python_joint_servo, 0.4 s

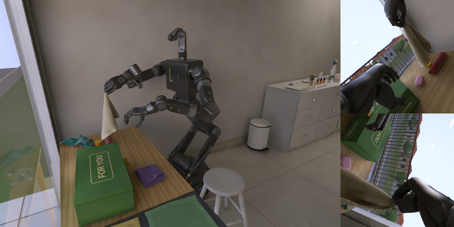R joints 76 4 -62 88 10 -93 -4, 607 -3 1094, 55 -60 -57, 74 68 0, 0, tips 15 50 120, 22 55 126, 3 56 126, -13 49 122, -27 51 109. L joints 34 48 -25 100 71 -47 -16, 560 232 944, 34 -26 -90, -72 55 -43, 48, tips 15 -15 124, 21 -78 125, 4 -78 125, -12 -79 121, -28 -81 109. Torso joints 297. Base. Camera 1001 1274 1419, -53 -77 -35, -82 57 -1
right.servo_j([1.331, 0.066, -1.081, 1.529, 0.168, -1.630, -0.062])
right.gripper.move(0.000)
right.move_thumb(0.015, 0.050, 0.120)
right.move_index(0.022, 0.055, 0.126)
right.move_middle(0.003, 0.056, 0.126)
right.move_ring(-0.013, 0.049, 0.122)
right.move_little(-0.027, 0.051, 0.109)
left.servo_j([0.596, 0.835, -0.438, 1.744, 1.242, -0.822, -0.271])
left.gripper.move(0.048)
left.move_thumb(0.015, -0.015, 0.124)
left.move_index(0.021, -0.078, 0.125)
left.move_middle(0.004, -0.078, 0.125)
left.move_ring(-0.012, -0.079, 0.121)
left.move_little(-0.028, -0.081, 0.109)
torso.move(0.297)
base.move(0.000, 0.000, 0.000)

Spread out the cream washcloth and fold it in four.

right.move_thumb(0.019, 0.069, 0.111)
right.move_index(0.020, 0.038, 0.118)
right.move_middle(0.004, 0.046, 0.121)
left.move_ring(-0.012, -0.080, 0.121)
left.move_little(-0.028, -0.082, 0.109)
